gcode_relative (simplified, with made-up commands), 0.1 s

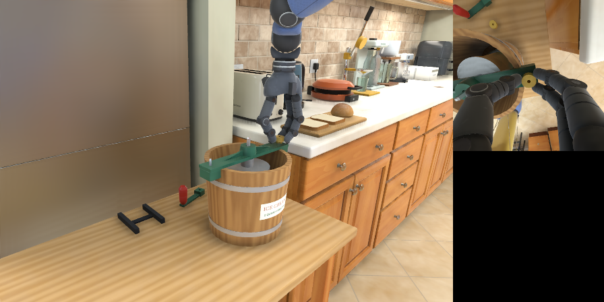R 476 -852 244, -1 1 -100, -65 -76 0, 19, tips 0 -23 177, 15 18 178, -15 18 179. Base. Camera 290 38 513, 34 -88 -34, -93 -37 2

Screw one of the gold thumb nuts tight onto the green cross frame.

G91 G1 X0.5 Y-0.4 Z0.4 A-0.1 B0.2 C-11.1 S16.6
M100 (thumb) 0.0 1.0 -0.6
M100 (middle) 0.0 -2.4 0.1
